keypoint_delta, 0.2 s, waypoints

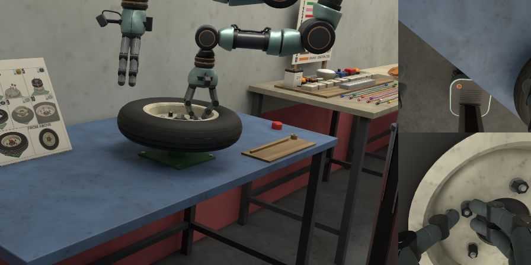R 36 380 1557, 0 100 0, -98 0 -20, 11, tips 0 -15 146, 12 14 147, -12 13 146. L -139 213 1212, 0 100 0, -1 0 100, 126, tips 0 75 145, 12 -74 147, -12 -74 147. Base. Camera 528, 2 27 96, 100 -9 0

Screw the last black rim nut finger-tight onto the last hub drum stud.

R500500501489500512510500490t500500500i500500500m500500500 L500500500500500500500500500 B501501500
